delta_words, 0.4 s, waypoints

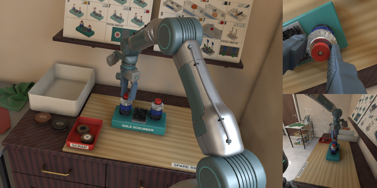R -4 683 1059, -4 100 4, -69 -6 72, 37. Camera 855, 6 54 84, 99 -11 0

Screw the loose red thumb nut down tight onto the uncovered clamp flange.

R left 6 near 7 ccw 36
